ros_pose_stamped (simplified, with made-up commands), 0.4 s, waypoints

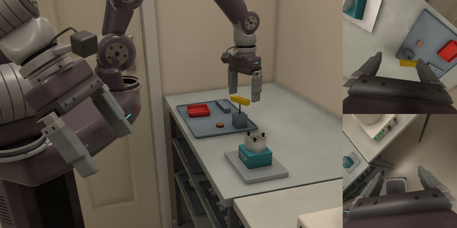R 322 -244 280, 47 11 -87, 8 -99 -8, 94. L 369 419 138, 0 -2 -100, -83 56 -1, 94. Base. Camera 601 -594 503, -41 83 -38, 91 41 -7
right_pose: {position: {x: 0.3217, y: -0.2441, z: 0.2801}, orientation: {x: -0.967, y: -0.029, z: -0.247, w: 0.049}}
right_gripper: {position: 0.0940}
left_pose: {position: {x: 0.3689, y: 0.4187, z: 0.1384}, orientation: {x: 0.466, y: -0.885, z: 0.008, w: 0.006}}
left_gripper: {position: 0.0937}
base: {forward: 0.0000, left: 0.0000, turn_left: 0.000}

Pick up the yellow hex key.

right_pose: {position: {x: 0.3216, y: -0.2440, z: 0.2801}, orientation: {x: -0.967, y: -0.029, z: -0.247, w: 0.048}}
left_pose: {position: {x: 0.3470, y: 0.4607, z: 0.1421}, orientation: {x: 0.505, y: -0.863, z: 0.003, w: 0.007}}
base: {forward: -0.0001, left: 0.0001, turn_left: 0.000}
